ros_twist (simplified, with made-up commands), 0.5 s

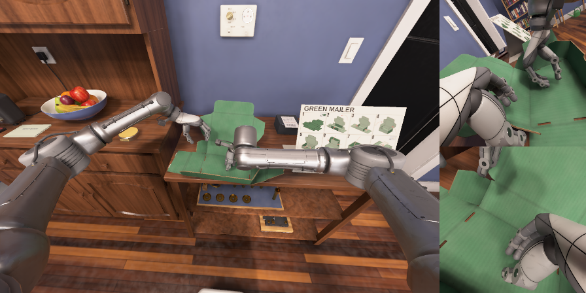R 641 4 824, -20 21 -96, 98 -5 -21, 22, tips 15 31 134, 25 69 136, 6 70 135, -11 71 131. L 722 146 903, -5 -21 -98, -26 95 -19, 53, tips 13 -16 134, 25 -86 136, 7 -86 135, -11 -86 131. Base. Camera 161 8 1366, 75 5 -66, 7 -100 0

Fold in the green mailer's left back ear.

right_twist: {linear: {x: 0.000, y: 0.000, z: 0.000}, angular: {x: 0.00, y: 0.00, z: 0.00}}
right_gripper: {position: 0.030}
right_thumb: {thumb_x: 0.000, thumb_y: 0.000, thumb_z: 0.000}
right_index: {index_x: 0.000, index_y: 0.000, index_z: 0.000}
right_middle: {middle_x: 0.000, middle_y: 0.000, middle_z: 0.000}
right_ring: {ring_x: 0.000, ring_y: 0.000, ring_z: 0.000}
left_twist: {linear: {x: 0.004, y: -0.020, z: -0.021}, angular: {x: 0.13, y: -0.25, z: -0.62}}
left_gripper: {position: 0.053}
left_thumb: {thumb_x: 0.000, thumb_y: 0.000, thumb_z: 0.000}
left_index: {index_x: 0.000, index_y: 0.000, index_z: 0.000}
left_middle: {middle_x: 0.000, middle_y: 0.000, middle_z: 0.000}
left_ring: {ring_x: 0.000, ring_y: 0.000, ring_z: 0.000}
cmd_vel: {linear: {x: 0.000, y: 0.000}, angular: {z: 0.000}}
